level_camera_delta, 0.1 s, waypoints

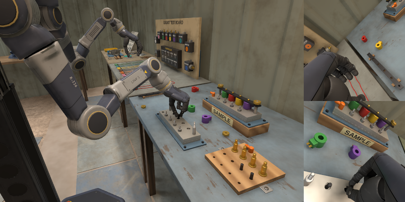R 96 373 683, 0 100 0, 100 0 -2, 0, tips 15 36 124, 16 54 126, 7 45 62, -10 42 56, -22 41 51. L -115 174 1055, 0 100 0, -99 0 -15, 39, tips 15 -20 124, 21 -75 125, 4 -74 125, -12 -75 122, -27 -77 109. Base. Camera 425, -2 41 91, 100 5 0

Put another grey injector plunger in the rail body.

R500504500500501500500t502511496i502488496m500500500r500500500l501499501 L500500500499499500500t500500500i500500500m500500500l500500500 B500500500
